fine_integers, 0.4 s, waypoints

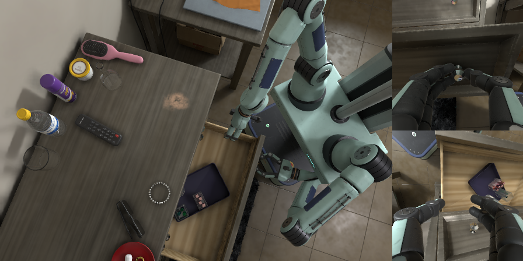R 454 -166 325, 25 9 -96, 67 70 24, 56, tips 0 -40 177, 15 38 178, -15 38 178. L 373 32 84, 69 -69 -21, -71 -71 0, 19, tips 0 25 176, 15 -16 177, -15 -17 178. Camera 713 -2 1637, -8 -17 -98, -90 45 0
45365,-16609,32486,11101,27098,2600,5581,0,-4002,17651,1517,3829,17796,-1517,3829,17796,37274,3225,8369,19636,-8153,15926,1857,0,2506,17591,1517,-1552,17734,-1517,-1650,17775

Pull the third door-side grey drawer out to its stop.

45355,-16607,32487,11099,27098,2595,5567,0,-3993,17654,1517,3815,17804,-1517,3815,17804,36405,4192,8459,19638,-8153,15921,406,0,-360,16287,1517,610,16754,-1517,532,16769
